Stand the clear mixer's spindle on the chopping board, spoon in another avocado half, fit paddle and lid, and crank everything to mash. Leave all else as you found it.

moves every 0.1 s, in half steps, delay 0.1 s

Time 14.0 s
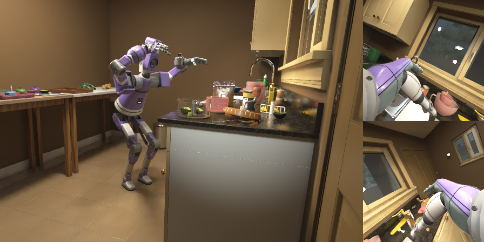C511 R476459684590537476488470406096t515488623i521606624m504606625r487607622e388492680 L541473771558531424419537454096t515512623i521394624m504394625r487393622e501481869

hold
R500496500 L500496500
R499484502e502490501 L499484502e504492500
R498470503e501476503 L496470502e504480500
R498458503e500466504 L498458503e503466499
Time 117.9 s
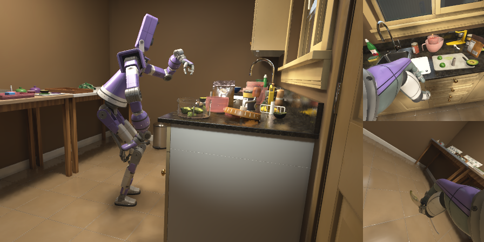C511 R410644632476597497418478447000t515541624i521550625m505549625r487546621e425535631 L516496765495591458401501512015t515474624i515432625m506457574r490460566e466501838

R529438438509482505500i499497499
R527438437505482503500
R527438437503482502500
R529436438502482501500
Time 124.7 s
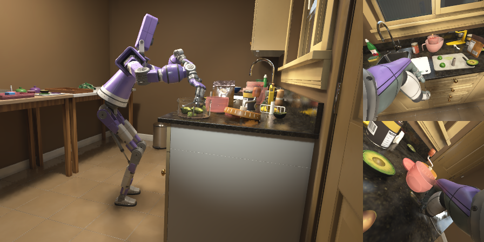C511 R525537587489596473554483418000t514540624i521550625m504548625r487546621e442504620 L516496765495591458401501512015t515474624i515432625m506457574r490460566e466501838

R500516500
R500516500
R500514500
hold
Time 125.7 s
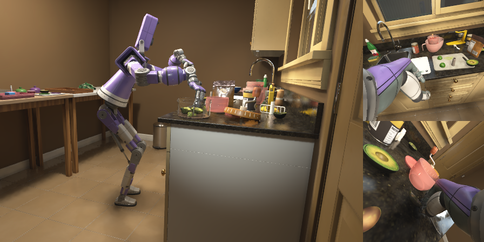C511 R526541587489596473554483418000t514541624i521550625m504548625r487546621e442505620 L516496765495591458401501512015t515474624i515432625m506457574r490460566e466501838

Rt500498500i500501500m500502500r500502500
Rt500498500i500501500m500503500r500503500
Rt500498500i501507501m500503500r500503500
Rt501496500i500504499m500507500r500507500
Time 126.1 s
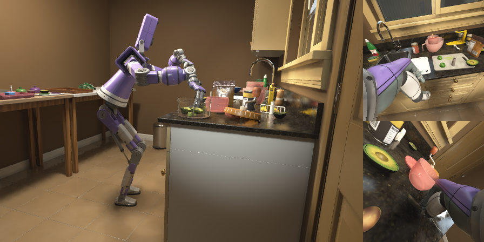C511 R526541587489596473554483418000t514537624i521549625m504550625r487548621e442505620 L516496765495591458401501512015t515474624i515432625m506457574r490460566e466501838

Rt501489500i501515501m500513500r500514501
Rt501487499i500511499m500515501r500512500
Rt500491499i500513500m500509500r500509500
Rt500498500r500507500
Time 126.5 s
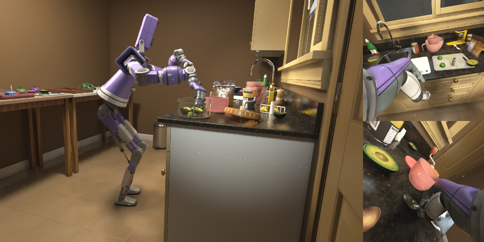C511 R526541587489596473554483418018t515528624i522560626m504562625r487560622e442505620 L516496765495591458401501512015t515474624i515432625m506457574r490460566e466501838

Rt500502500
Ri500501500r500503500
Rt500502500
hold
hold
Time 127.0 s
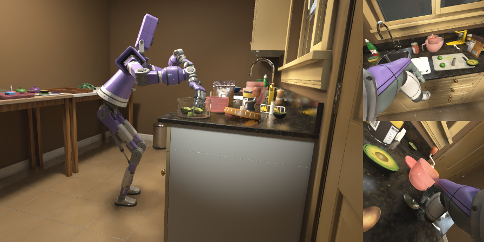C511 R526540587489596473554483418023t515527624i521566625m504566625r487566622e442505620 L516496765495591458401501512015t515474624i515432625m506457574r490460566e466501838

R499488502
R497476501501502498500
R492474498501502487500
R486484492502500476500t500502500i500498500m500498500r500498500
R481490489504498470500i500499500m501500500
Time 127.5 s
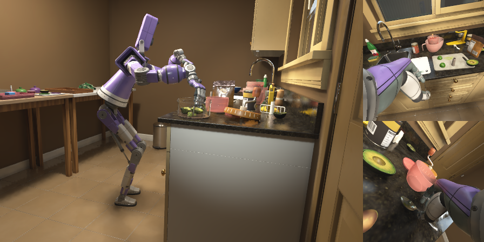C511 R525537587492596473553481417023t515528624i521566625m504566625r487566622e440504619 L516496765495591458401501512015t515474624i515432625m506457574r490460566e466501838

R478494490505498468500t501507498i500497499m500498499r500498500
R478496490504498465500t500499500i500501500m501500500
R480498491506500466500t500503500i500498500m500499500
R483498493505500471500t500505499i500497500m500498500
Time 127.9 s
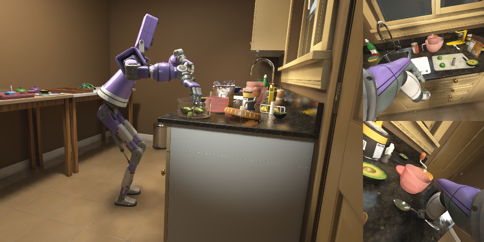C511 R522535584515596475549471417017t516532623i521564625m504564625r487564622e427496613 L516496765495591458401501512015t515474624i515432625m506457574r490460566e466501838

R489498496503498479500t501509498i499494499
R494498499503498488500t500498500i500501500m500501500
R497500498t499495502i500502501m500501501
hold
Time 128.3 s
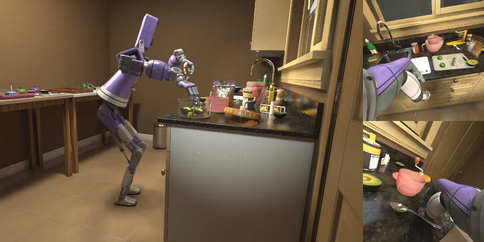C511 R520535584530593478544466417010t516537622i521560624m504563625r487564622e420486611 L516496765495591458401501512015t515474624i515432625m506457574r490460566e466501838

Rt500497501
R500502500t500499500
R500510500500498500500
R501520498500494500500
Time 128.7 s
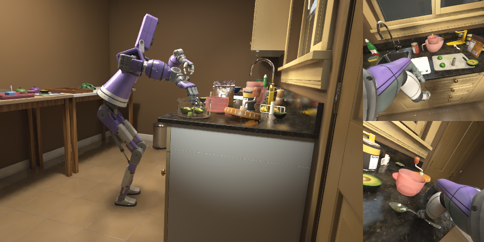C511 R520535583530593478544466417018t515531624i521563626m504564626r487564622e419485611 L516496765495591458401501512015t515474624i515432625m506457574r490460566e466501838

R501524498
R501520498
R500518500
R500516500
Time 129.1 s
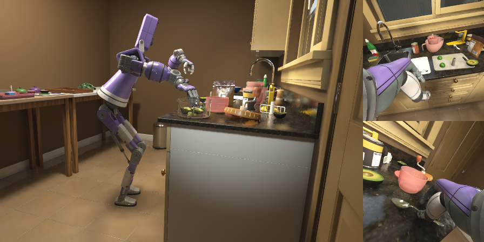C511 R520539583531593479546467418018t515530624i521563626m504564626r487564622e420486611 L516496765495591458401501512015t515474624i515432625m506457574r490460566e466501838

R500512500500498500500
hold
hold
Rt500502501i500496500m500497500r500497500
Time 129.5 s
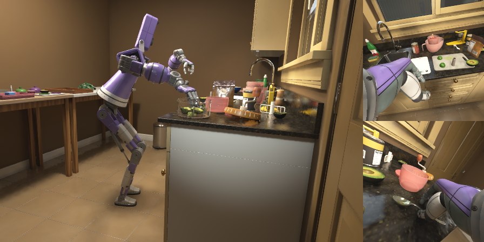C511 R520541583531593480547466418017t515531624i521563626m504564626r487564622e420487611 L516495765496591458401501512015t515474624i515432625m506457574r490460566e466501838

Rt500504501i500494500m500494500r500495500
Rt500504500i500494500r500495500
Rt500506500i500494500m500494500r500495500
Rt500506500i500494500m500494500r500495500
Rt500505500i500493500m500494500r500495500
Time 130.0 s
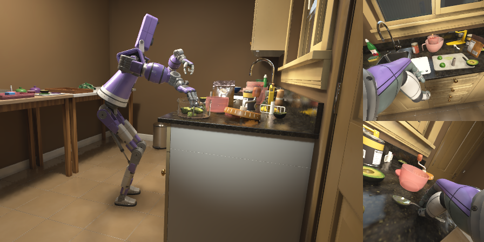C511 R520541583531593480547466418008t515535625i521558626m504558626r487559622e420487611 L516496765495591458401501512015t515474624i515432625m506457574r490460566e466501838

Rt500502499i500497499m500499499r500493500
Rt500507497i499496498m500498498r500494500
Rt501512496i499494497m500498498
Rt501513495i499493497m500497498
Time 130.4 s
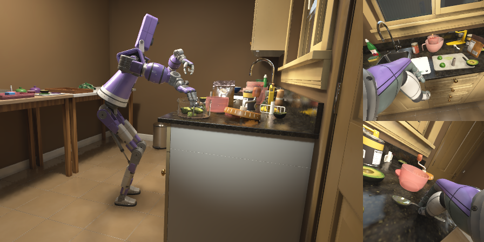C511 R520541583531593480547466418003t515537625i521554626m504555626r487552622e420487611 L516496765495591458401501512015t515474624i515432625m506457574r490460566e466501838

Rm500496498r501497499
R500498500t501512496
R500488500i500492497r501496498
R500476500
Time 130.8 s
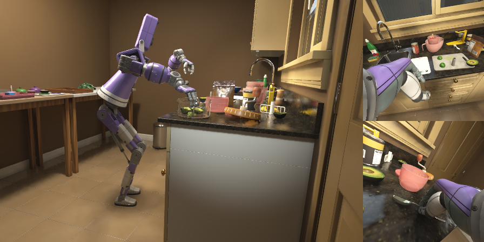C511 R520541583531593479547466418000t515539624i521554626m504554625r487551622e420487611 L516496765495591458401501512015t515474624i515432625m506457574r490460566e466501838

R500468500
R500462500t500510497i499492497m500499500r500499499
R500456500
R500450500
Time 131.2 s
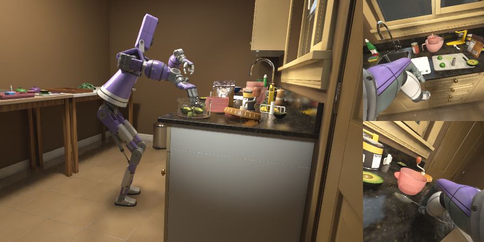C511 R520536583531593480547466418000t516540624i521554626m504553624r488550621e419484611 L516496765495591458401501512015t515474624i515432625m506457574r490460566e466501838

R500442500
R502434501
R501430498
R500432500
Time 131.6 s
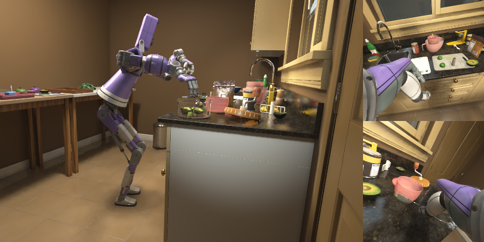C511 R520524583531593480547466418000t516540624i521554626m504553625r487550621e418480611 L516496765495591458401501512015t515474624i515432625m506457574r490460566e466501838

R500446500
R500462500
R500480500
R500492500
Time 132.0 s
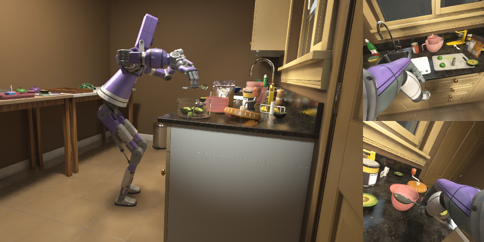C511 R520512583531593480547466418000t516540624i521554626m504553625r487550621e417479611 L516496765495591458401501512015t515474624i515432625m506457574r490460566e466501838

Rt499509497
hold
hold
B501502495
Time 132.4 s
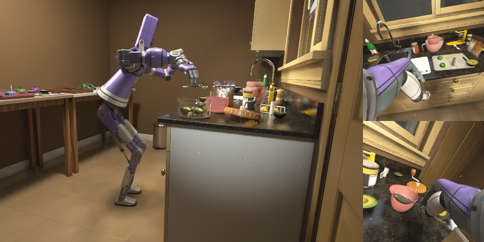C511 R520511583531593480547466418000t515540624i521554626m504553625r487550621e417479611 L516496765495591458401501512015t515474624i515432625m506457574r490460566e466501838

B503506486
B505512475
B507517464
B509521455
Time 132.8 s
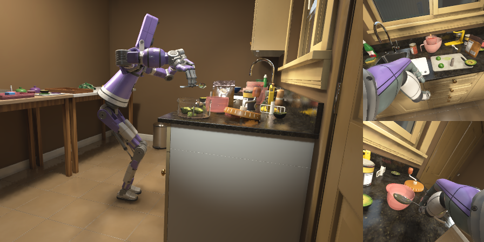C511 R515512581530593479544467417000t515540624i521554626m504553625r487550621e414479613 L518495762494591458401501516015t515474624i515432625m506457574r490460566e471501838

B511524446
B513527439
B514531431
B516534425
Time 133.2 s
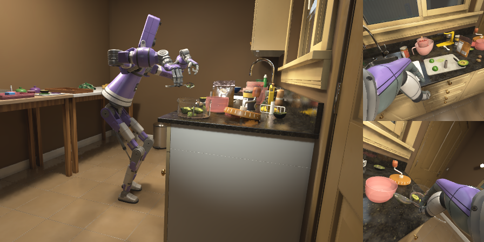C511 R495512574527593474531466411000t515540624i521554626m504553625r487550621e399479621 L525495753488591460405501530015t515474624i515432625m506457574r490460566e490501835

B517536420
B518536419
B518536418
B518537417
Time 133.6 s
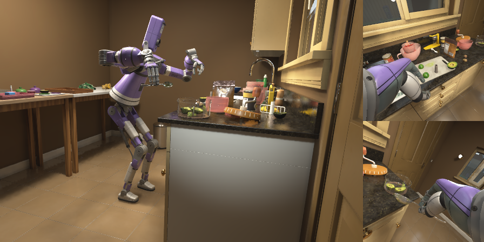C511 R463511570520593469510466406000t515540624i521554626m504553625r487550621e380479637 L533495738479591463414500551015t515474624i515432625m506457574r490460566e517501825

B518537417
Rt498510496m501500500 B517536420
B516534424
B514531431
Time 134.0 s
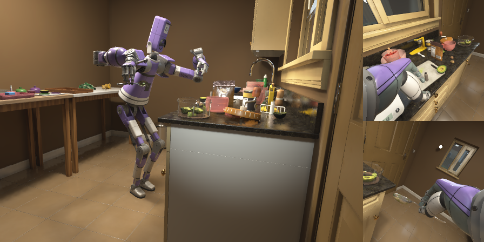C511 R430511573512593465488466407000t515540624i521554626m504553625r487550621e365479657 L537495720471591469428500570015t515474624i515432625m506457574r490460566e542501808

B513528436
B511524445
B510521452
B507517464
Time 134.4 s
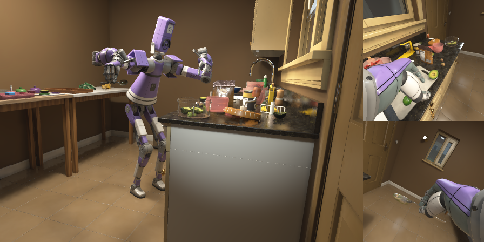C511 R405511581506593463471466411000t515540624i521554626m505554625r487551621e357479676 L537496705466591475443500582015t515474624i515432625m506457574r490460566e559501791

B505512473
B503507484
hold
hold
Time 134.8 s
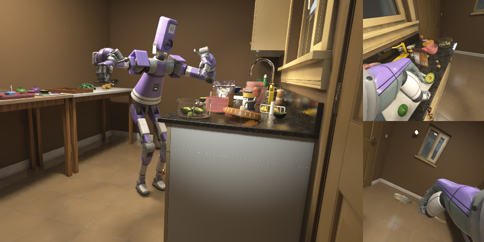C511 R394511586502593463463466413000t515540624i521554626m505554625r487551621e354479685 L536496699464591478450500586015t515474624i515432625m506457574r490460566e565501783

Rt500509497i500491497
hold
hold
R533518507505494487500
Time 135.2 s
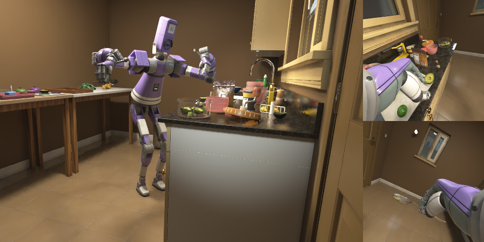C511 R394512586502593463463466413000t515540624i521553626m505554625r487551621e354479685 L536495698464591478450501586015t515474624i515432625m506457574r490460566e565501783

R564536514510488471500
R577540519511486465500
R576534521511486465500
R575528523513488466500
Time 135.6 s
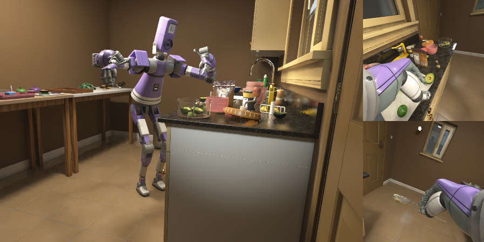C511 R405517589519593469464477409000t515540624i521553626m505554625r487551621e355481684 L536496698464591478450501586015t515474624i515432625m506457574r490460566e565501783

R574526524513488466500
R573524526514488464500
R572520528514490464500
R569516529513492466500
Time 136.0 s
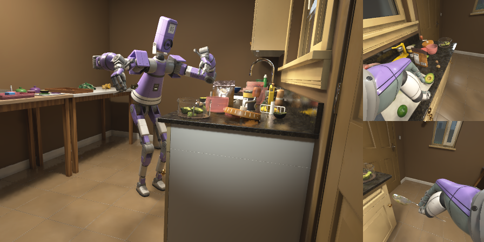C511 R419522593541589478468491406000t515540624i521553626m505554625r487551621e356484683 L536496698464591478450501586015t515474624i515432625m506457574r490460566e565501783

R564512528514492469500
R565508531515492467500
R565504531516494465500
R564502533516494465500
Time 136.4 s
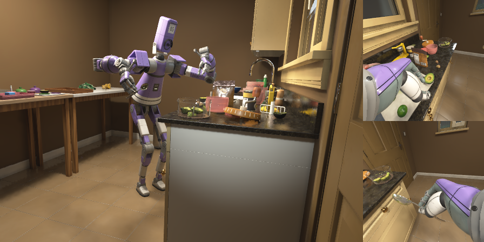C511 R436525601564576491475510404000t515540624i521553626m505554625r487551621e357488682 L536496698464591478450501586015t515474624i515432625m506457574r490460566e565501783

R562498532516494465500
R561496534517494466500
R559494534520494465500
R557492533520496465500
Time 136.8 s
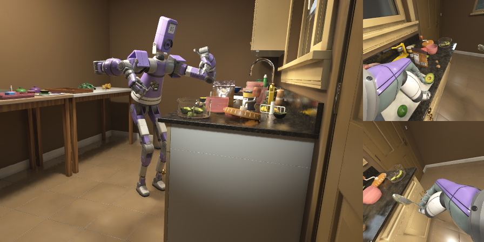C511 R450524608581558502483527405000t515540624i521553626m505554625r487551621e358493681 L536496698464591478450501586015t515474624i515432625m506457574r490460566e565501783

R554488531519498467500
R551486532519498467500
R547484530519498467500
R544484528520498470500
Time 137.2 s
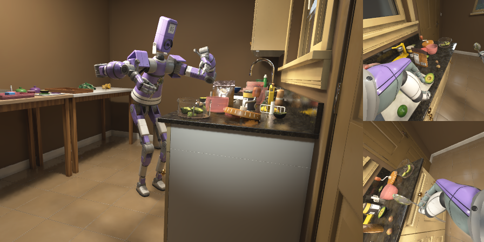C511 R462521615593536511494543410000t515540624i521553626m505554625r487551621e360498680 L536496698464591478450501586015t515474624i515432625m506457574r490460566e565501783

R542482527521498468500e511522497
R538478522521500468500e511520497
R537476517521504468500m499500501e511522497
R534474513519506467500
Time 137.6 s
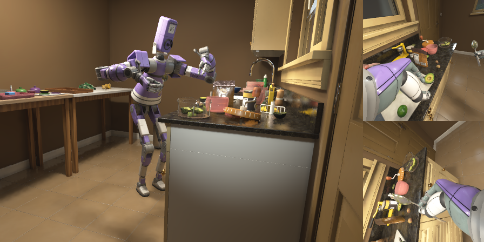C511 R471516621598513515505556417000t515540624i521553626m505554625r487551621e362503680 L536496698464591478450501586015t515474624i515432625m506457574r490460566e565501783

R532474512519506467500t500510497m500497499
R530472513521504468500
R529474514521504468500
R527474513521504468500
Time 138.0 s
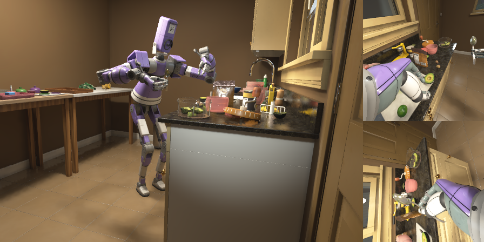C511 R478510623599487511517565426000t515540624i521553626m504553625r487551621e365508679 L536496698464591478450501586015t515474624i515432625m506457574r490460566e565501783

R527472513523502469500
R524472514523500469500
R521472515523500469500
R519474516523500469500
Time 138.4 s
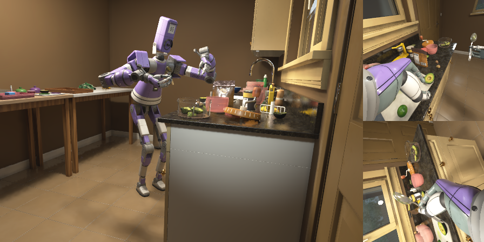C511 R483503626593465506531571436000t515540624i522553626m504553625r487550621e369515680 L536496698464591478450501586015t515474624i515432625m506457574r490460566e565501783

R517474515522498471500
R516474516522496471500
R516474516524496470500
R513474517525496468500
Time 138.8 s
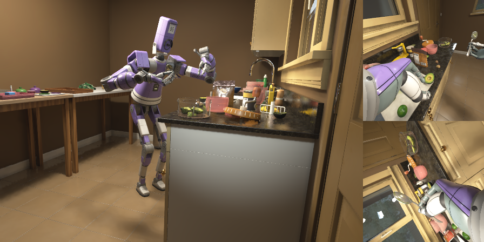C511 R486497629584445499547572448000t515540624i522553626m504553625r487550621e373521681 L536496698464591478450501586015t515474624i515432625m506457574r490460566e565501783

R510478515522496474500
R507486508514496485500
hold
R500498500501500498500
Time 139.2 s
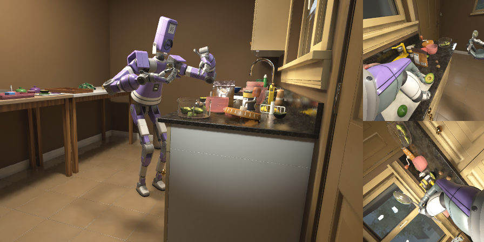C511 R488492631573432492560569460000t515540624i522553626m504553625r488550621e376526682 L536496698464591478450501586015t515474624i515432625m506457574r490460566e565501783

hold
hold
R505490507509498489500
R508482514518494478500
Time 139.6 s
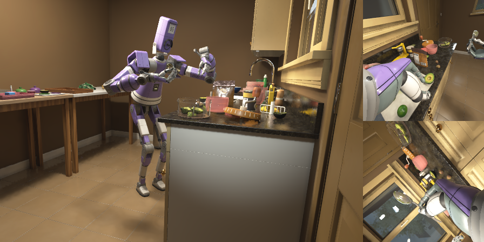C511 R488492631572431492561569461000t515540624i522553626m504553625r488550621e376526682 L536496698464591478450501586015t515474624i515432625m506457574r490460566e565501783

R509478517523492472500
R507478516523490472500
R505478515523490472500
R505478515525490473500
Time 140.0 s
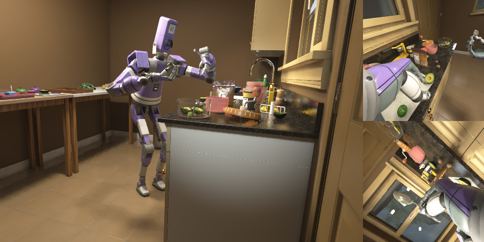C511 R489487634559421484575562475000t515540624i522553626m504553625r488549621e381532684 L536496698464591478450501586015t515474624i515432625m506457574r490460566e565501783

R505480515524490475500
R505484515524488475500
R506488513527488474500
R506492510529490478500
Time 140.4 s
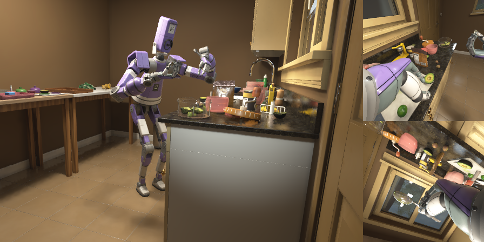C511 R489483636545415473587549491000t515540624i522553626m504553625r488549621e388540688 L536496698464591478450501586015t515474624i515432625m506457574r490460566e565501783

R506494506530490480500
R506496506530490480500
R507498504531490479500t501510496
R506500506531490479500
